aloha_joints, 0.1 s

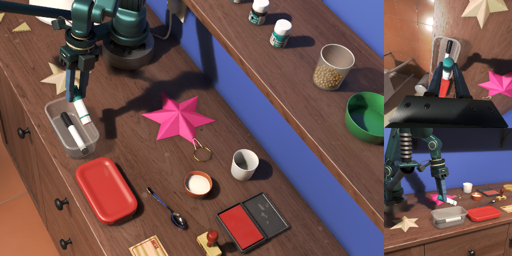R joints 44 13 106 -3 49 -50, 185 -245 922, 12 -16 -98, -11 98 -18, 23. Camera 994 -581 1932, -46 42 -78, 53 84 13
[0.764, 0.231, 1.845, -0.044, 0.862, -0.864, 0.29]

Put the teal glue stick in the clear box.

[0.909, 0.267, 1.830, 0.162, 0.778, -0.986, 0.17]
